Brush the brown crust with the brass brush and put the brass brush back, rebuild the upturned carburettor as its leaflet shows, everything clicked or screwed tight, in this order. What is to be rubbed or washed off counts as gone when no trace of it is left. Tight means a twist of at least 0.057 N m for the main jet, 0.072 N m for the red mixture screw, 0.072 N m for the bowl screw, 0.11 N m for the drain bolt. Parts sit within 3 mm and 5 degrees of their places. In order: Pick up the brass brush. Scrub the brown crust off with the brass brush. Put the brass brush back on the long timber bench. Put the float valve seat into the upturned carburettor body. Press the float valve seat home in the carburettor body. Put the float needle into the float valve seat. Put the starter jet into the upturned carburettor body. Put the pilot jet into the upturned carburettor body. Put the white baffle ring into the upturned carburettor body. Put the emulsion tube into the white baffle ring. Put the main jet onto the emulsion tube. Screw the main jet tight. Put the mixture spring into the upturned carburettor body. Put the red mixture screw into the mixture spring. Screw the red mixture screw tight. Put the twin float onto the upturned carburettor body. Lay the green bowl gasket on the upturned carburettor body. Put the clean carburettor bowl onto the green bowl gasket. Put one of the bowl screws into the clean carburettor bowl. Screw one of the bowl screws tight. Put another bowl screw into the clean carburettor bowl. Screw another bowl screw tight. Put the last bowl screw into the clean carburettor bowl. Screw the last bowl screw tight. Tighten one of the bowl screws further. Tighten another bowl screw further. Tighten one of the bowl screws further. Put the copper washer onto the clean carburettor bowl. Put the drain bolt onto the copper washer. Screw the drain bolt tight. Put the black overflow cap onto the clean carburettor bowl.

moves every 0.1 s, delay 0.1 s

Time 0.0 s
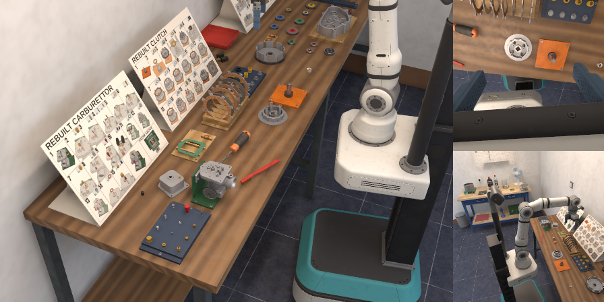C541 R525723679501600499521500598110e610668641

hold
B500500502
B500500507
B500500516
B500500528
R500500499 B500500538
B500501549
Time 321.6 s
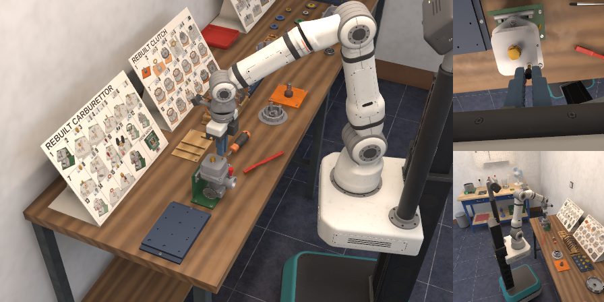C541 R495770562499600499544501590008e578669572

hold
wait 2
R500500500
R500502500
R500505500
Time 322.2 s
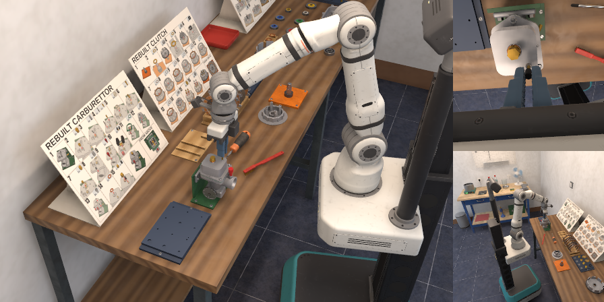C541 R495770562500600499542501591008e578669572

R500506500
R500504500
hold
hold
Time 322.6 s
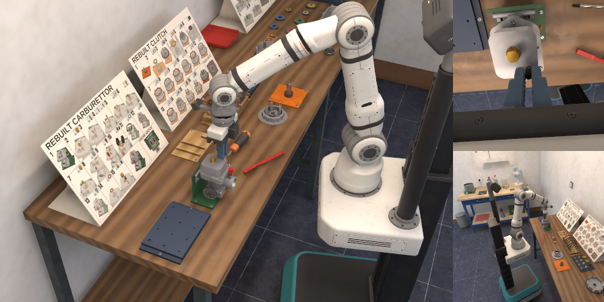C541 R495772562500600499542501591008e577669572

R500502500
R500504500
R500506500
R500505500
R500504500
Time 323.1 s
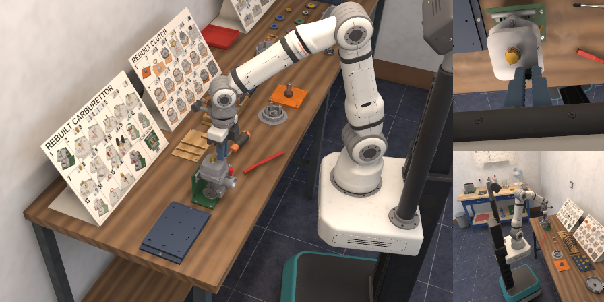C541 R495774562500600499542501591008e576670572

R500505500
hold
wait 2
R500502500
R500500500500500500510
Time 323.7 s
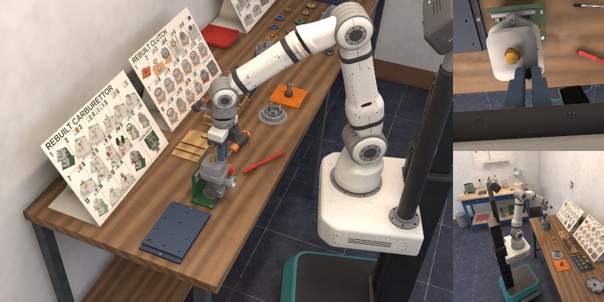C541 R496774562499600499542501591008e576670572

hold
hold
hold
R500499500
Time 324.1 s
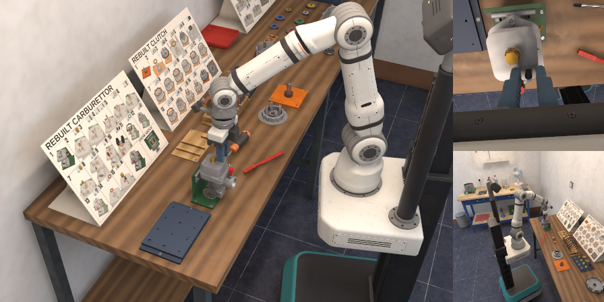C541 R495774562499600499542501591018e576670572

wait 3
R500492500
R501484500500500500532
R504475501
R509470501
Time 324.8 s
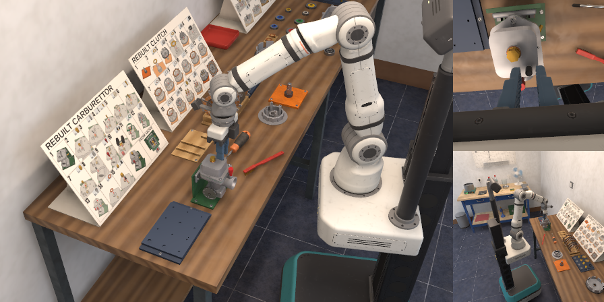C541 R495771562499600499542501591018e578669572

R518462502
R526458503
R530460504
R529468504
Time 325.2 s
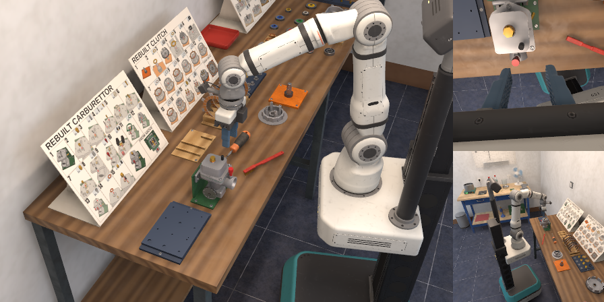C541 R502756563499600499542501591046e590667573

R523481502
R516492501
R508499501
hold
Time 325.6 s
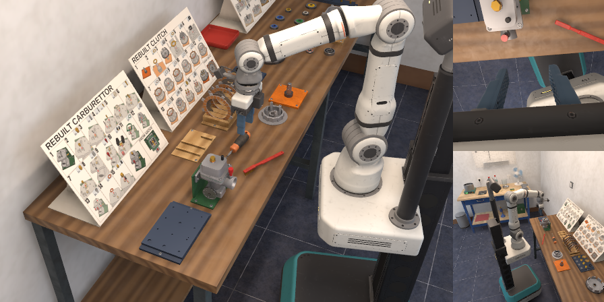C541 R512747564499600499542501591050e603666575

hold
hold
hold
hold
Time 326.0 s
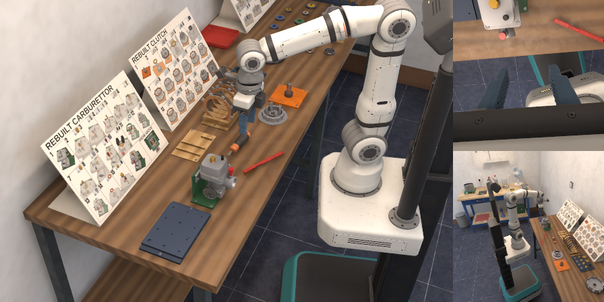C541 R513747564499600499542501591050e603666575

hold
hold
hold
hold
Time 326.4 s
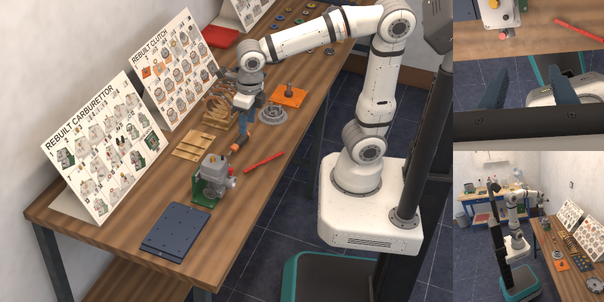C541 R513747564499600499542501591050e603666575

done
